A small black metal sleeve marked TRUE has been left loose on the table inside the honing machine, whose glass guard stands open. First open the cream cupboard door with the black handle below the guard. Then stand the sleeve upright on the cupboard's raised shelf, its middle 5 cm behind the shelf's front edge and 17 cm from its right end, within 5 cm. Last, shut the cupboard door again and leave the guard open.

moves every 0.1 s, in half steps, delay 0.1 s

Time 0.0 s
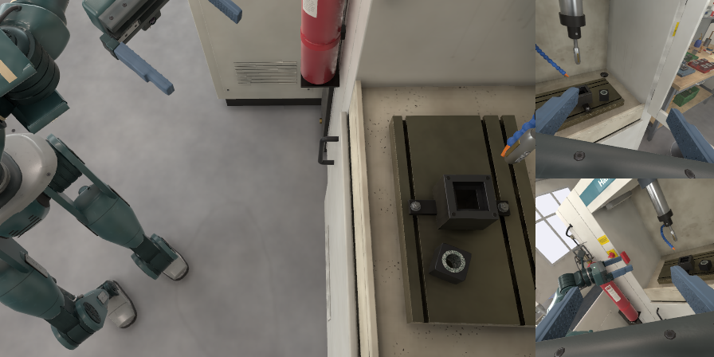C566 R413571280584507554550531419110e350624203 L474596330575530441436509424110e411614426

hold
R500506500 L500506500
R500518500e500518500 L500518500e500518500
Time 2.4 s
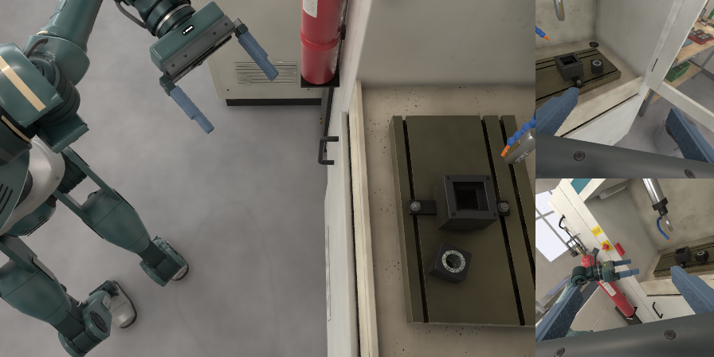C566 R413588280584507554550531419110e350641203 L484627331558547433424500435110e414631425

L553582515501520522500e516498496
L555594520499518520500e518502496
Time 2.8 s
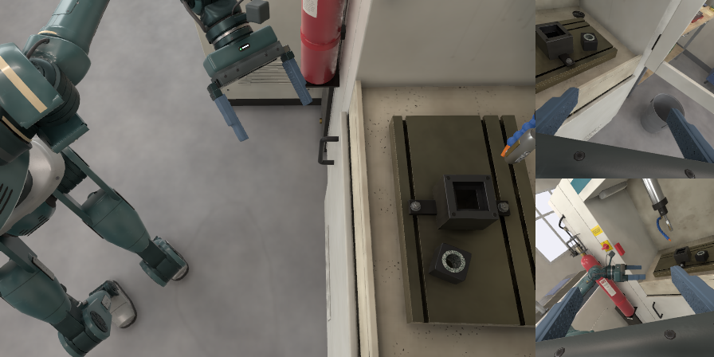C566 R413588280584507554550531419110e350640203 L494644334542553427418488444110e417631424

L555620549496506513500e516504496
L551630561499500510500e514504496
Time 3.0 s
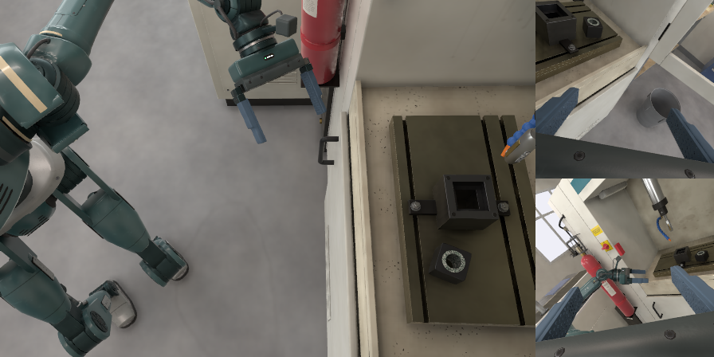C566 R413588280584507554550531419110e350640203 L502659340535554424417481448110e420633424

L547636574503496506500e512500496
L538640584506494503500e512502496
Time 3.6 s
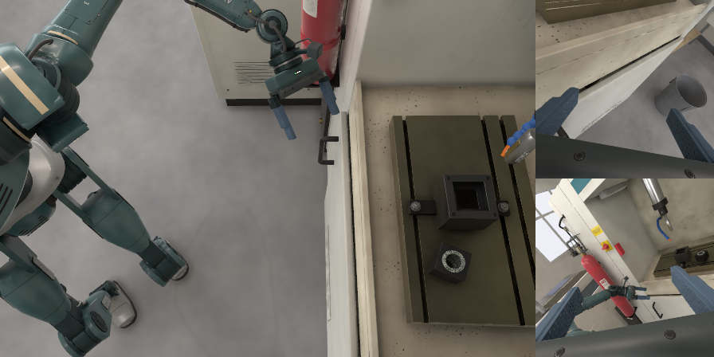C566 R413588280584507554550531419110e350640203 L510702369539563433422483439110e424634422

L489604607524492499500e506498497
L484590599524494499500e508500497
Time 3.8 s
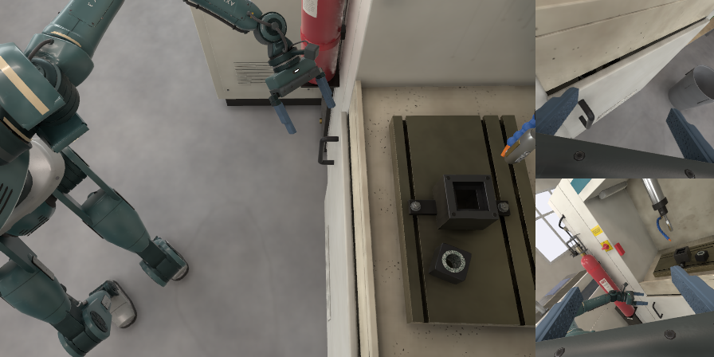C566 R413588280584507554550531419110e350640203 L509711377541566437424487436110e424634422

L482572587522494499500e506496497
L484554571520496499500e508496497
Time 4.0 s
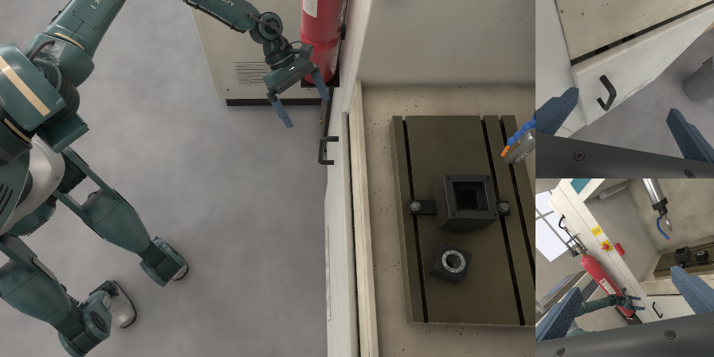C566 R413588280584507554550531419110e350640203 L507721389543572445426494434110e425635422

L486540557516498500500e504496497
L489526536510500501500
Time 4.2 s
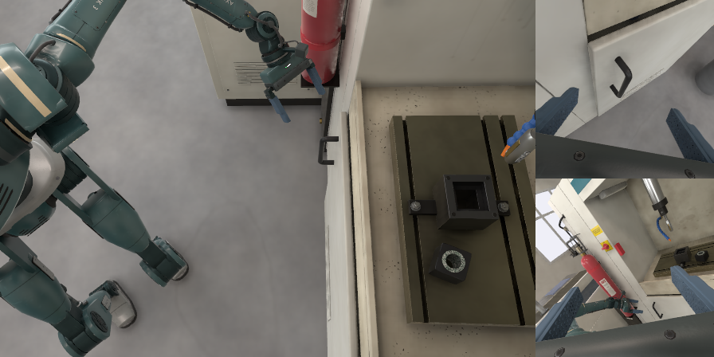C566 R413588280584507554550531419110e350640203 L506725394543574449426498433110e425634422

L495512519506500499500
hold
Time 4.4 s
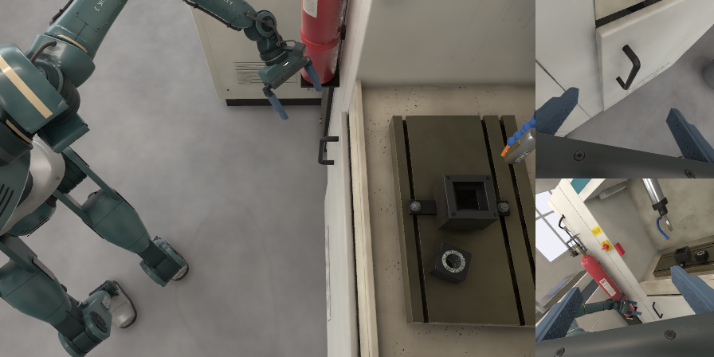C566 R413588280584507554550531419110e350641203 L505727398543576452426500433110e425635422

hold
hold
L505506491500492502460
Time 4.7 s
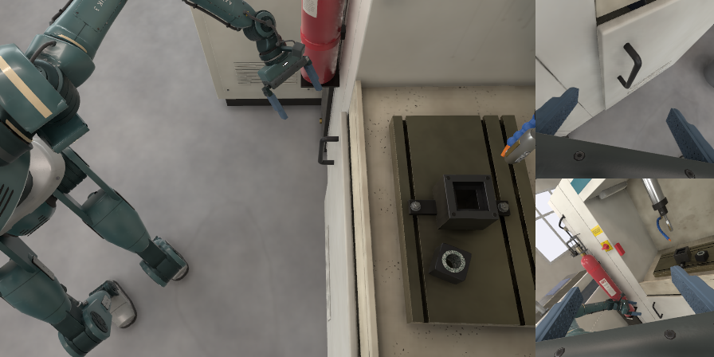C566 R413588280584507554550531419110e350641203 L505727398544576452426500433110e425635422

L509512481503484504460
L514518470503476504460
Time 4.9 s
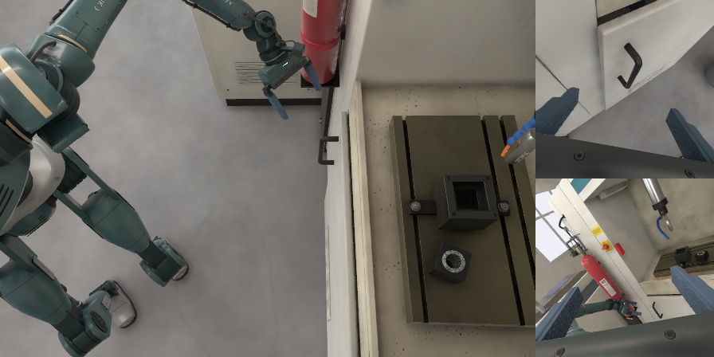C566 R413588280584507554550531419110e350641203 L505728397545577454428500430100e427634421

L515522466503472504460
L517528463503470506463
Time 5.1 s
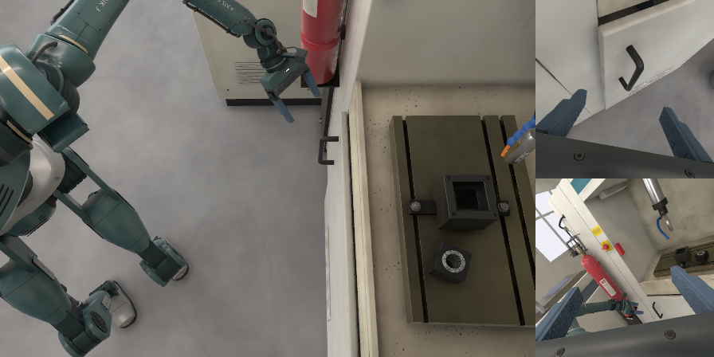C566 R413588280584507554550531419110e350641203 L506729395547577458433500426087e428634421

L521530461505470505500
L523532460505470505500
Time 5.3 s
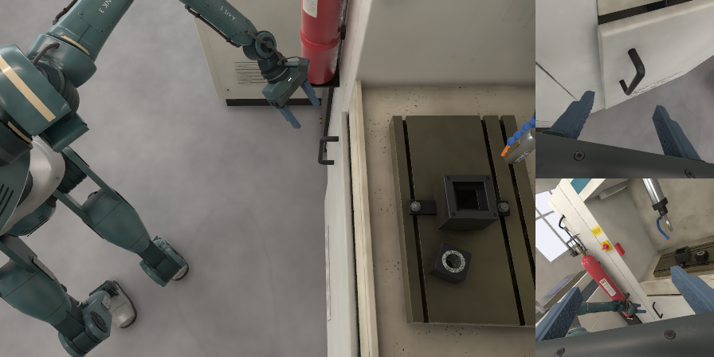C566 R413588280584507554550531419110e350641203 L509733390550579466444500417064e434633417

L523536460503472506500
L523538464501474506500
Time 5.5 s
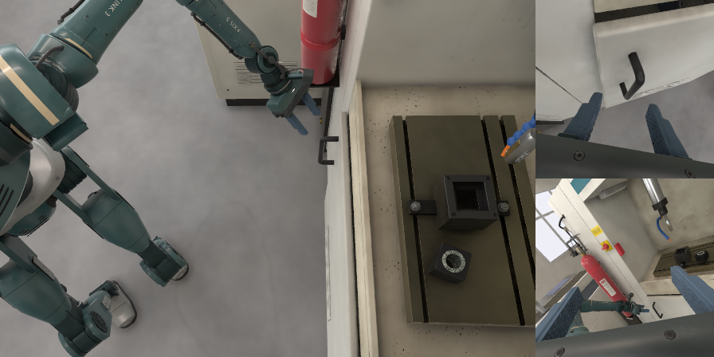C566 R413588280584507554550531419110e350641203 L511737386552581473453500412050e440633414

L524540468501476504500
L524540472503482504500
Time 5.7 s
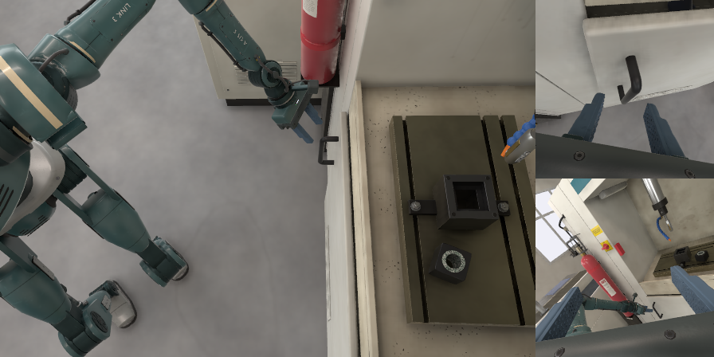C566 R413588280584507554550531419110e350641203 L513740383553582476460500409050e443634412

L525538476502488502500
L522536485500492502500
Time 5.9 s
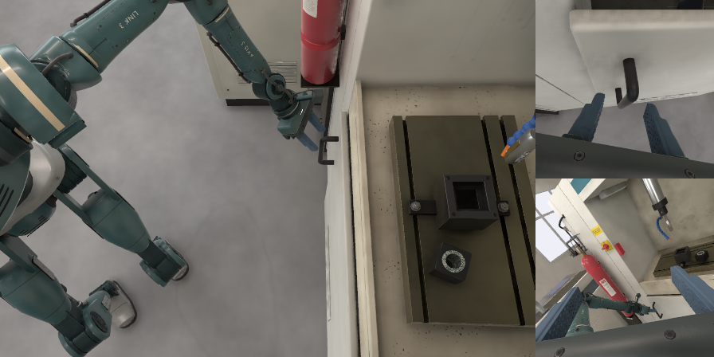C566 R413588280584507554550531419110e350641203 L516745379553583482467500405050e450638406

L519528489
L509516495500498500500
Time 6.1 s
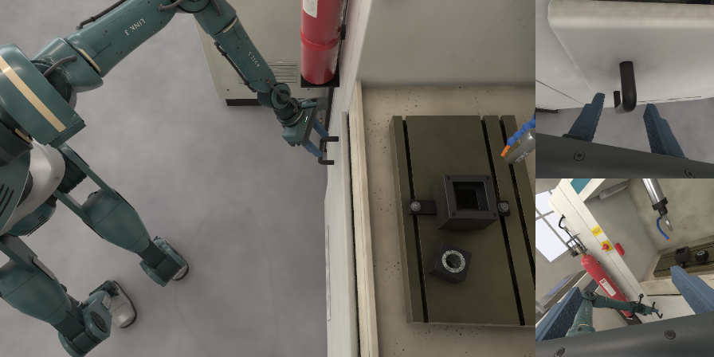C566 R413588280584507554550531419110e350641203 L518748378553583483469500405050e451639405

L504506497
hold
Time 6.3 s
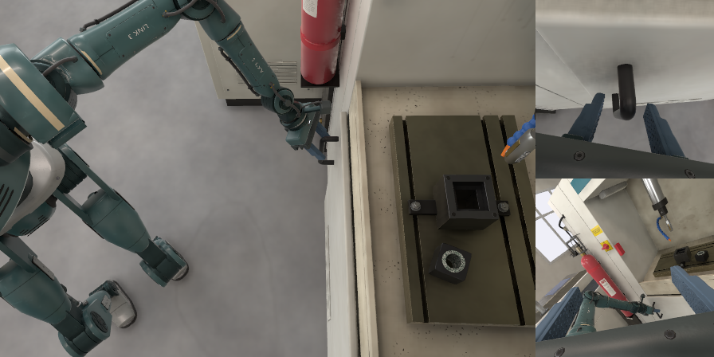C566 R413588280584507554550531419110e350641203 L519750378554583483470500405050e453641403

hold
L500500500500500500460
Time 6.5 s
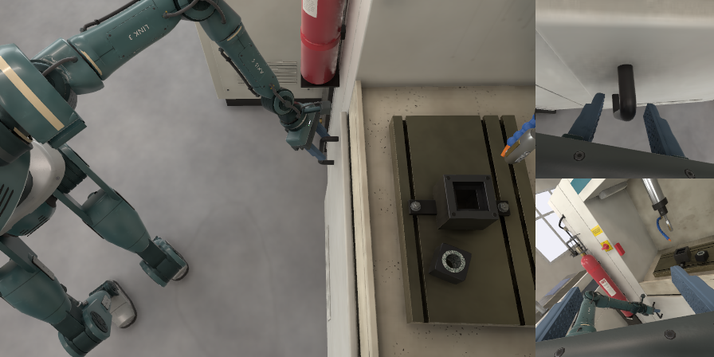C566 R413588280584507554550531419110e350641203 L519750378554583483470500405050e453641403

L500500500500500500460
L500500500500500500460
hold
L500500500500500500460
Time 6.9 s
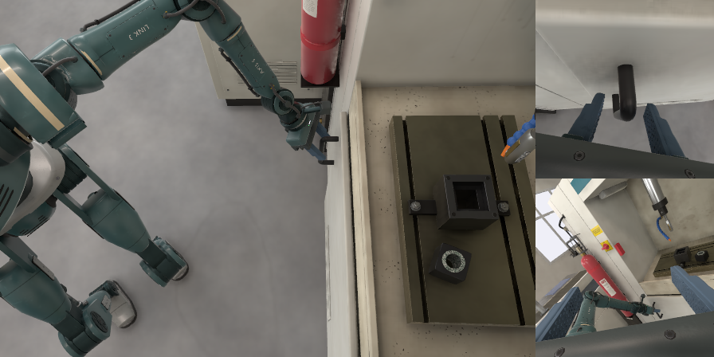C566 R413588280584507554550531419110e350641203 L519750378554583483470500404044e453641403

L500500500500500500461
hold
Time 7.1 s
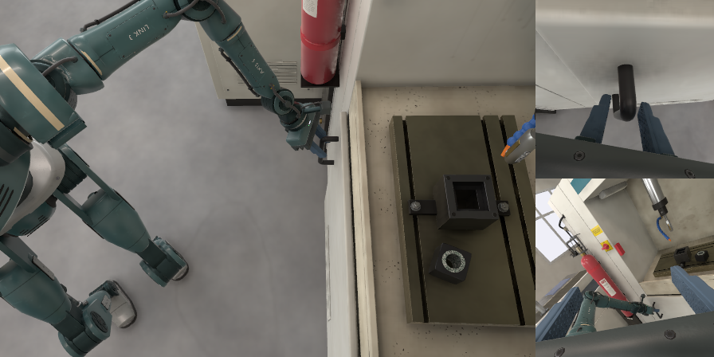C566 R413588280584507554550531419110e350641203 L519750378554583483470500404026e453641403

hold
hold
